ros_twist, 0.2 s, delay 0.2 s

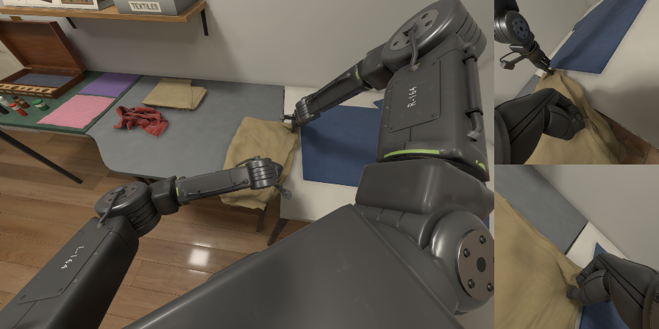R 532 -464 20, 0 0 -100, 80 -60 0, 0, tips 13 31 105, 14 43 105, 5 37 58, -8 34 52, -17 33 46. L 341 -245 16, 0 0 -100, -56 83 0, 0, tips 14 -38 103, 17 -49 104, 7 -45 106, -11 -42 102, -23 -44 92. Base. Head -26 54. Camera 118 -33 535, 52 -25 -81, -44 -90 0

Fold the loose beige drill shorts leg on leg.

right_twist: {linear: {x: 0.013, y: 0.003, z: 0.060}, angular: {x: 0.02, y: -0.08, z: 0.03}}
right_gripper: {position: 0.000}
right_thumb: {thumb_x: 0.000, thumb_y: 0.000, thumb_z: 0.000}
right_index: {index_x: 0.000, index_y: 0.000, index_z: 0.000}
right_middle: {middle_x: 0.000, middle_y: 0.000, middle_z: -0.007}
right_ring: {ring_x: 0.000, ring_y: -0.001, ring_z: -0.006}
right_little: {little_x: 0.000, little_y: 0.000, little_z: -0.005}
left_twist: {linear: {x: 0.004, y: 0.005, z: 0.043}, angular: {x: 0.00, y: 0.00, z: 0.00}}
left_gripper: {position: 0.000}
left_thumb: {thumb_x: 0.000, thumb_y: 0.000, thumb_z: 0.000}
left_index: {index_x: 0.000, index_y: 0.000, index_z: 0.000}
left_middle: {middle_x: 0.000, middle_y: 0.000, middle_z: 0.000}
left_ring: {ring_x: 0.000, ring_y: 0.000, ring_z: 0.000}
left_little: {little_x: 0.000, little_y: 0.000, little_z: 0.000}
cmd_vel: {linear: {x: 0.000, y: 0.000}, angular: {z: 0.00}}
head: {pan: 0.00, tilt: 0.00}
